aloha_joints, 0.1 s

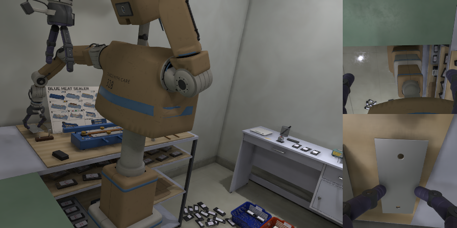R joints 66 87 -116 77 -38 -8 79, 181 -719 58, 1 -29 -96, 100 8 -1, 39, tips 0 -27 145, 0 28 146. L joints 158 -8 -129 80 -51 74 -89, 341 58 524, 0 0 -100, 0 -100 0, 126, tips 0 75 146, 0 -74 147. Torso joints 653. Base. Camera 596 741 600, -71 -66 -25, -70 70 15
[2.762, -0.137, -2.251, 1.397, -0.889, 1.298, -1.561, 1.00, 0.000, 0.075, 0.146, 0.000, -0.074, 0.147, 1.152, 1.524, -2.021, 1.340, -0.665, -0.140, 1.387, 0.31, 0.000, -0.027, 0.145, 0.000, 0.028, 0.146, 0.653, 0.000, 0.000, 0.000]

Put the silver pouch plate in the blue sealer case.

[2.762, -0.136, -2.251, 1.398, -0.889, 1.297, -1.561, 1.00, 0.000, 0.075, 0.146, 0.000, -0.074, 0.147, 1.190, 1.549, -1.976, 1.464, -0.730, -0.186, 1.240, 0.19, 0.000, -0.004, 0.136, 0.000, -0.006, 0.131, 0.653, 0.000, 0.000, 0.000]
